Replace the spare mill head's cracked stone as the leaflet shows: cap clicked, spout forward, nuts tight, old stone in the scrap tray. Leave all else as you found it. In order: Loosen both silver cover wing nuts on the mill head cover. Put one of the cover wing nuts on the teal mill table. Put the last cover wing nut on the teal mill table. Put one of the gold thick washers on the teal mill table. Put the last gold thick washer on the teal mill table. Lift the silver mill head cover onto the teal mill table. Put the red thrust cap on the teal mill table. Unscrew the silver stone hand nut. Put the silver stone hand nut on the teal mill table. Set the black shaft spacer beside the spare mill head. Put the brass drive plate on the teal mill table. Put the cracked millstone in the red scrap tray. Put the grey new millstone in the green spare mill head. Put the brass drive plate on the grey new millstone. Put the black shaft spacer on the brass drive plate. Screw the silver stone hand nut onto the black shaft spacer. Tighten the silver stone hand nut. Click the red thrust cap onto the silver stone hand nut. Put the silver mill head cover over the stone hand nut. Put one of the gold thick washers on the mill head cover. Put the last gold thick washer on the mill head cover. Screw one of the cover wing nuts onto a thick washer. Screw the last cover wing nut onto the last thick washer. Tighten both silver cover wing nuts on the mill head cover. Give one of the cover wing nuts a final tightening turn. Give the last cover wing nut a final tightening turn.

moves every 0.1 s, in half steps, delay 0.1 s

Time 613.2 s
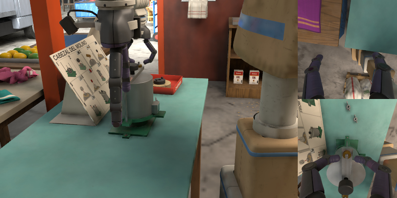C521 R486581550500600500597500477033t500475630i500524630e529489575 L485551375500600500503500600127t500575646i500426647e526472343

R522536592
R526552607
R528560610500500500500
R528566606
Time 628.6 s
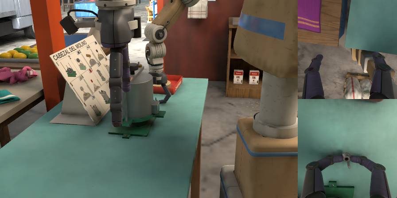C521 R502633575500600500597500478015t500483630i500514630e536519581 L485551375500600500503500600127t500575646i500426647e526472343

R502434499
R498402494500504500500t500505498i500493497
R493376488500506500500
R488364479499508498500t500506497i500491496e508428517
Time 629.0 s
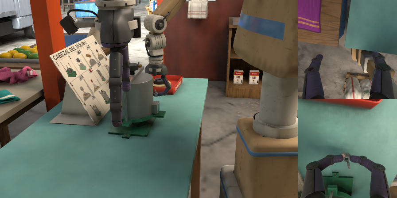C521 R502622575499600500597501477014t500483630i500514630e539511585 L485551375500600500503500600127t500575646i500426647e526472343

R484366470499512498500i500490495
R478370459500518497500t500507496i500489494
R470372450500522497500
R462382436500526497500t500508496i500488494e460440465
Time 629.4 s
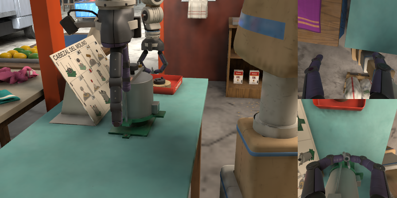C521 R499595569499600500595501469014t500483630i500514631e542498588 L485551375500600500503500600127t500575646i500426647e526472343

R456400425500530497500e445440449
R456430425500532497500e440452440
R462466433499528498500e447466443
R478502459499518498500e463490460
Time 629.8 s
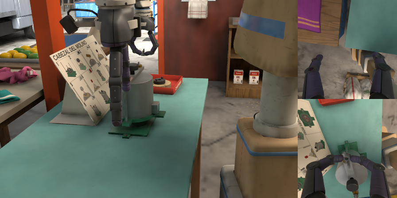C521 R489574554500600500585500448014t500483630i500514631e531485577 L485551375500600500503500600127t500575646i500426647e526472343

R489518480e477506477
R498522494500502500500e487514490
R502512499e492508493
R502504499
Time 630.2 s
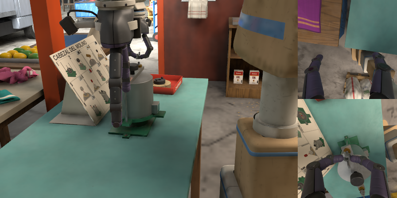C521 R486578550500600500582500443014t500483630i500514631e528486575 L485551375500600500503500600127t500575646i500426647e526472343

hold
hold
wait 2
R504500499
R504506499
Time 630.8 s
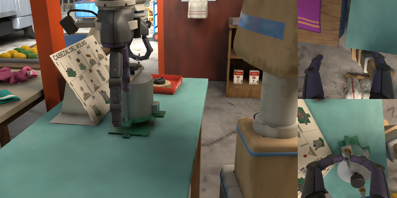C521 R486578549500600500582500443014t500483630i500514631e528486575 L485551375500600500503500600127t500575646i500426647e526472343

R503510500
R503510500
R503510500
R503508500
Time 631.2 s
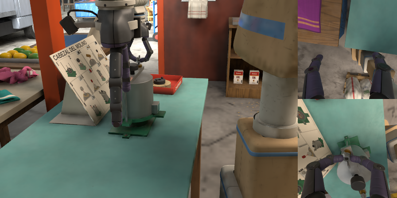C521 R486580549500600500582500443014t500483630i500514631e528487574 L485551375500600500503500600127t500575646i500426647e526472343

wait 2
Rt500506497i500490495
Rt500502499i500497499
R502496499t500499500i500501500
Rt500497500i500503500
R503494500t500494500i500506500
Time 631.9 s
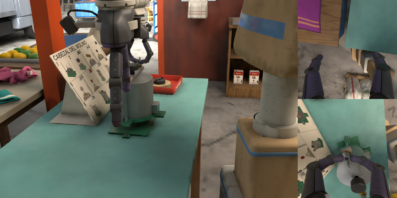C521 R486581549500600500582500443015t500483630i500514631e528488574 L485551375500600500503500600127t500575646i500426647e526472343

R503490500t500485501i500517500
R504470499t500483507i500527514
R503446498500502500500t500471515i500531515
R501428489500514500500t500478513
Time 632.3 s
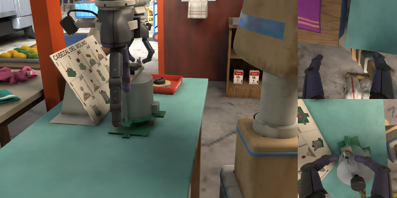C521 R486579549500600500582500443044t500469633i500530635e528487575 L485551375500600500503500600127t500575646i500426647e526472343

R497424477500532500500i500512504e498454481
R493448459500558500500e484462467
R488476443500582500500e472476456
R486496434499596498500e465494449
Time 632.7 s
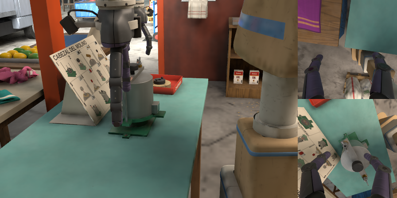C521 R485566545499600500567500426089t500447646i500553647e529479572 L485551375500600500503500600127t500575646i500426647e526472343

R485504433499600498500e463506450
R489506437500592500500e467506452
R491510446500580500500e472504456
R495518465498554501500
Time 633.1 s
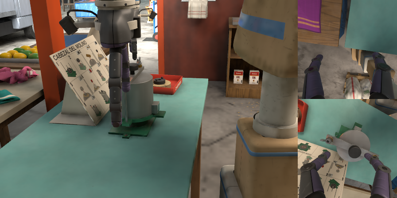C521 R481567530500600501498501400090t500447646i500553647e521478560 L485551375500600500503500600127t500575646i500426647e526472343

R499524483498528501500
R502522496500512500500
R502512499500504500500
R502504499498502501500
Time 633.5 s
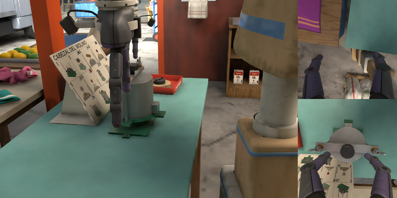C521 R481571526500600500478500402090t500447646i500553647e519481559 L485551375500600500503500600127t500575646i500426647e526472343

hold
hold
hold
hold
hold
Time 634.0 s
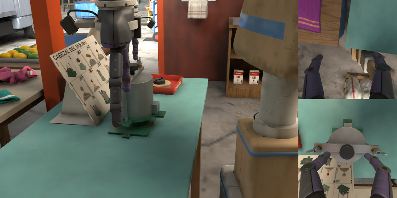C521 R480572526500600500478500403090t500447646i500553647e519481559 L485551375500600500503500600127t500575646i500426647e526472343

R502498503
hold
R504498502
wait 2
Rt500499500
Rt500492499i500507499
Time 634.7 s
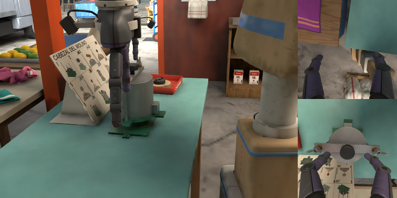C521 R481572526500600500478500403090t500447646i500553647e519481559 L485551375500600500503500600127t500575646i500426647e526472343

Rt500476496i500524496
Rt500462487i500539487
Rt500463482i500540483
Rt500476485i500527485
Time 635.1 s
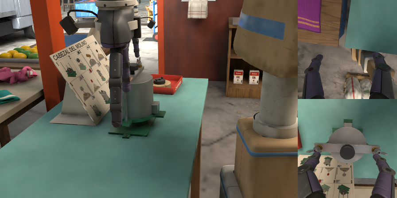C521 R481572526500600500478500403126t500409635i500590637e519481559 L485551375500600500503500600127t500575646i500426647e526472343

hold
hold
Rt500494494i500501499
Rt500499498
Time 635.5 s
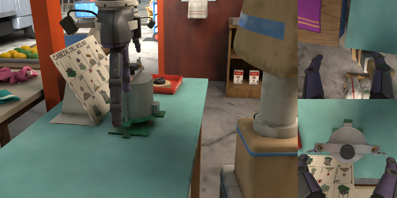C521 R481572526500600500478500403126t500398627i500602629e519481559 L485551375500600500503500600127t500575646i500426647e526472343

R504500499t500505504i500494504
R515512490
R526524482
R525534483t500506504i500491506
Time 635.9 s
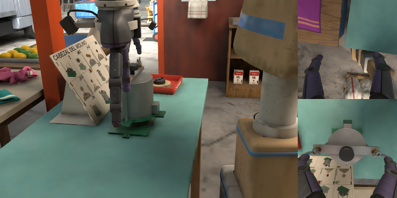C521 R483575524500600500478500403126t500403630i500597632e519483559 L485551375500600500503500600127t500575646i500426647e526472343

R514538489498500501500t500501501i500500499
R504526492i500501499
R493508491
R483498491
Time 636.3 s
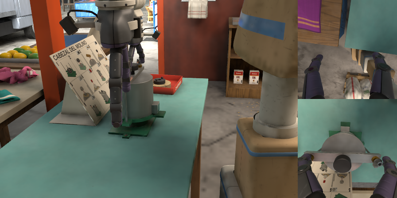C521 R483580522500600499478499403126t500404631i500596633e517487558 L485551375500600500503500600127t500575646i500426647e526472343

R475498494
R471498505
R470496516
R473498527
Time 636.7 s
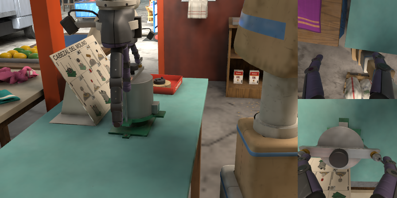C521 R479580522500600499478499402126t500404631i500596633e516487555 L485551375500600500503500600127t500575646i500426647e526472343

R482498535
R497500541t500499499i500498501
R511498540
R525498534t500498498i500497502
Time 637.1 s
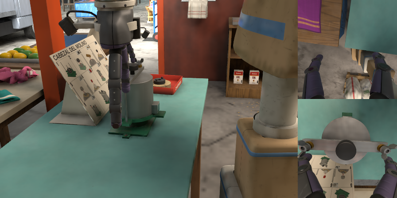C521 R476580528499600499478499402126t500406633i500597632e517487558 L484551375500600500503500600127t500575646i500426647e526472343

R533498525t500497497e512494521
R537498511t500496497e511492517
R540498499i500498501
R538500487t500496498i500498501
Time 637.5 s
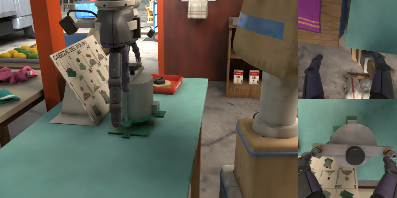C521 R481580531499600499478499403126t500403630i500596633e520486563 L485551375500600500503500600127t500575646i500426647e526472343

R534498475
R524498466
R510498461t500502501
R497498464t500503502i500503498
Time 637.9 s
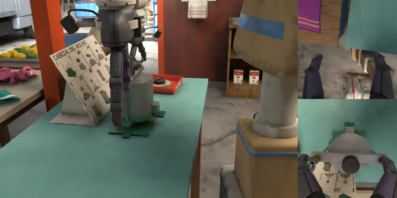C521 R486581526499600499478499403126t500400628i500592635e520486562 L485551375500600500503500600127t500575646i500426647e526472343

R487498467t500504503i500505497
R476498476t500504503i500506496
R469498486t500505503i500507495
R466496502t500504503
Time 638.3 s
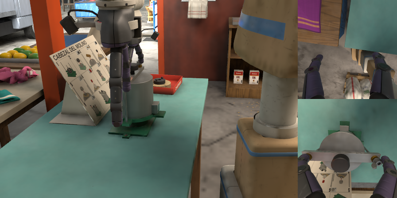C521 R482581521500600499478499403126t500403630i500593634e516487556 L485551375500600500503500600127t500575646i500426647e526472343

R467496513t500503503i500506496
R471496525t500502502
R480498533i500504497
R494498541t500499499
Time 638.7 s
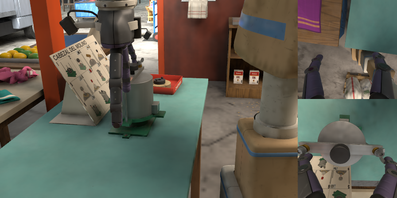C521 R476581524500600499478499402126t500408634i500599631e516487555 L485551375500600500503500600127t500575646i500426647e526472343

R508498539t500498498i500501499
R520498535t500496497i500500499
R531500526
R537498514t500495496i500499500
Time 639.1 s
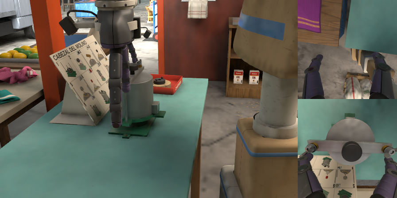C521 R477581530499600499478499403126t500408633i500598632e518487559 L485551375500600500503500600127t500575646i500426647e526472343

R540498502t500495496e508496514
R540498489e504494505
R537498476t500497498
R525498467
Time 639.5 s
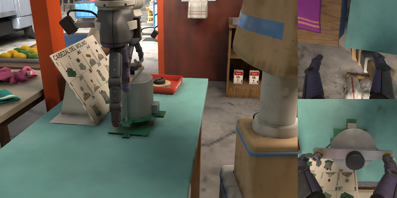C521 R484581530499600499477499403126t500402629i500595633e520486563 L485551375500600500503500600127t500575646i500426647e526472343

R513498462t500501502
R499498463t500502502i500504497
R488498466t500504503
R477498475t500504503
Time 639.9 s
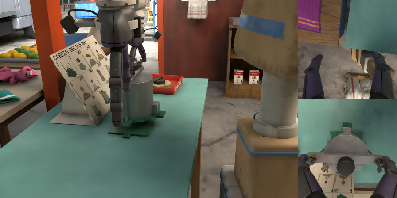C521 R485581523500600500477499403126t500400628i500594634e518486560 L485551375500600500503500600127t500575646i500426647e526472343

R470496485t500505504i500505497
R466496499i500506496
R466496512t500504503
R473498524
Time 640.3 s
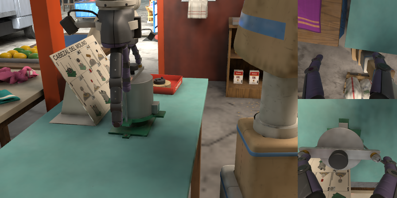C521 R479581521500600499478499403126t500404632i500597632e516487555 L485551375500600500503500600127t500575646i500426647e526472343

R482498532
R491498527t500499499i500501499
hold
Rt500497498i500499500
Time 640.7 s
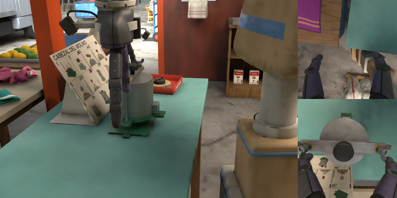C521 R476581525500600499478499402126t500408634i500599631e516487555 L485551375500600500503500600127t500575646i500426647e526472343

Rt500496497
Ri500499500
R505498509t500495496i500499500
R508500519t500495496
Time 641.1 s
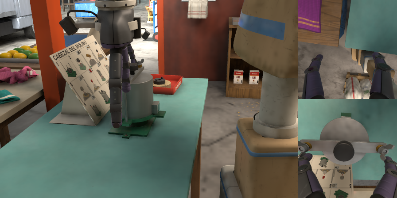C521 R476581525499600498478498402126t500406633i500597632e516487556 L485551375500600500503500600127t500575646i500426647e526472343

R511500530t500495496
R519498534
R528498529t500495497
R536498517
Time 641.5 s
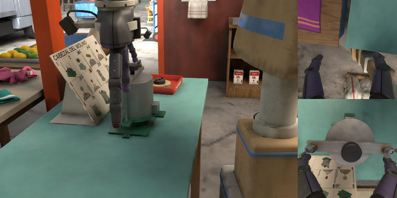C521 R477581530499600499478499403126t500404631i500596633e518487559 L485551375500600500503500600127t500575646i500426647e526472343

R540498502
R538498490e504494505
R535498477t500500499
R525498467t500502501
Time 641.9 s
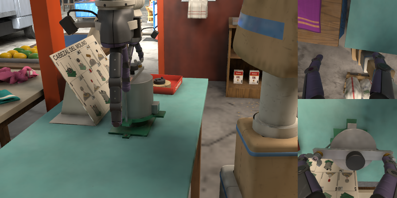C521 R484581530499600499477499403126t500400628i500594633e520487563 L485551375500600500503500600127t500575646i500426647e526472343

R514498463t500503502i500504497
R500498462t500504503
R490498465t500504504i500505497
R479498473t500505504
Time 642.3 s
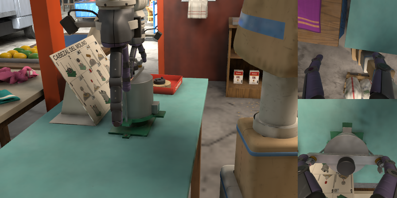C521 R485581523500600500477499403126t500401629i500594634e518487559 L485551375500600500503500600127t500575646i500426647e526472343

R470498485t500505504i500506497
R466496499i500505497
R466496512
R470496524i500502498
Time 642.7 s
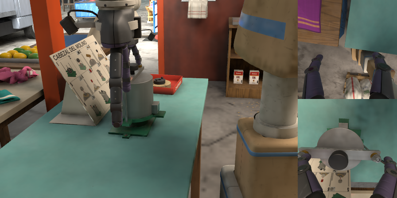C521 R480581521500600499478499403126t500405632i500598631e516487555 L485551375500600500503500600127t500575646i500426647e526472343

R479498532i500499500
R491500537
R504500540t500498499i500498501
R519498536t500497498
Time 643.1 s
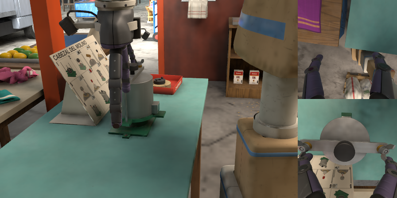C521 R476581527499600499478499402126t500408634i500598631e517488557 L485551375500600500503500600127t500575646i500426647e526472343

R529498530t500496497i500498500
R535498518t500495496
R541498506t500495496i500499500
R541498491
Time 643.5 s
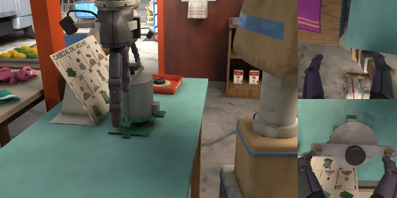C521 R480581531499600499478499403126t500406632i500594634e519487562 L485551375500600500503500600127t500575646i500426647e526472343

R538498480t500497498i500503498e499494496
R528498470
R516498462
R502498460t500502501i500504497
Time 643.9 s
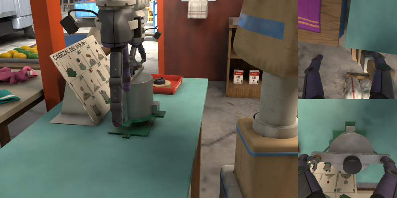C521 R486581526499600499478499403126t500401628i500593634e519486562 L485551375500600500503500600127t500575646i500426647e526472343

R490498465t500503502i500505497
R480498472i500506496
R474496483t500504503
R477496493t500504504
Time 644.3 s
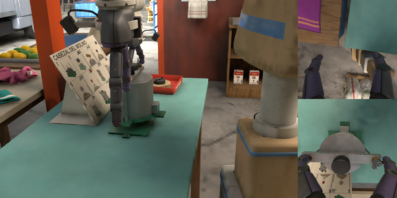C521 R482582521500600499478499403126t500402629i500595633e516487556 L485551375500600500503500600127t500575646i500426647e526472343

R487496500t500504503i500504497
R504496505t500503503
R512492506t500503502
R512486506
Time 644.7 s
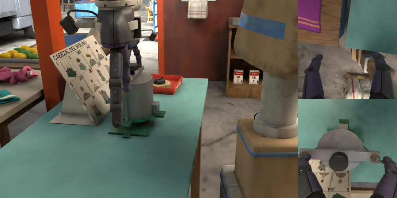C521 R482581521499600499478499403126t500406633i500596632e516487556 L485551375500600500503500600127t500575646i500426647e526472343

R510474503t500499499i500501499
R506458501i500499500
R503448500
R503448500t500499499
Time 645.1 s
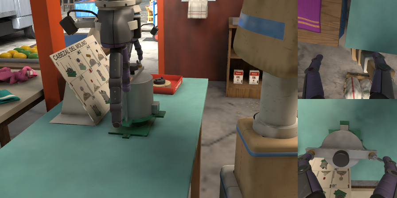C521 R482574522499600499478499403126t500405632i500594633e518483558 L485551375500600500503500600127t500575646i500426647e526472343

R503456500
R503472500i500502499
hold
hold
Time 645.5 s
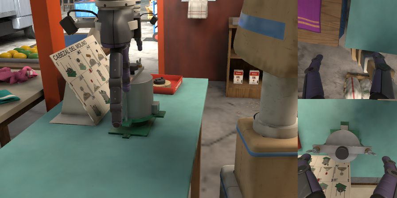C521 R482568522499600499478499403126t500404631i500596633e519479558 L485551375500600500503500600127t500575646i500426647e526472343

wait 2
Rt500503503i500496503
Rt500510509i500489508
Rt500517512i500483511
Rt500517511i500482511
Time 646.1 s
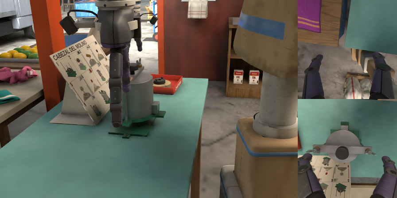C521 R482568522499600499478499403126t500408635i500592636e519479558 L485551375500600500503500600127t500575646i500426647e526472343

hold
hold
Rt500502501
hold
